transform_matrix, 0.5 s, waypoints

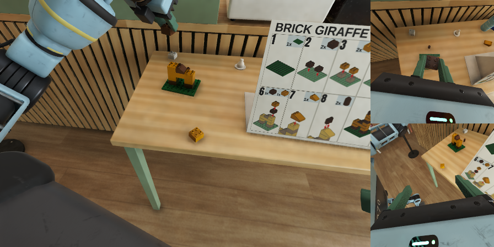R 382 -114 275, 20 79 -57, 97 -25 -1, 110. L 675 299 234, 65 -7 -76, -10 -99 0, 30. Base. Camera 211 32 436, 59 27 -76, 42 -91 0
right matrix: 0.146 0.969 0.198 0.382 0.555 -0.246 0.795 -0.114 0.819 -0.006 -0.573 0.275; gripper: 0.110
left matrix: 0.756 -0.100 0.647 0.675 -0.075 -0.995 -0.066 0.299 0.650 0.001 -0.760 0.234; gripper: 0.030
base: 0.000 0.000 0.000

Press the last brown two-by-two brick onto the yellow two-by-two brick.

right matrix: 0.146 0.969 0.199 0.382 0.555 -0.246 0.795 -0.114 0.819 -0.006 -0.574 0.275
left matrix: 0.757 0.111 0.644 0.677 0.081 -0.994 0.076 0.308 0.649 -0.005 -0.761 0.131; gripper: 0.000
